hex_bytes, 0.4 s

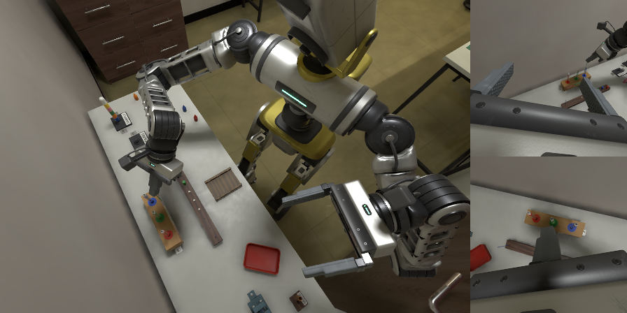R -199 596 180, -28 84 -47, -86 0 52, 0. L 119 390 48, -93 31 -19, -10 30 95, 110. Base. Camera 1634, 3 90 43, 100 -3 0

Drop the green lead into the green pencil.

82E8188237FF80481BFFF800800800800800800000800800800
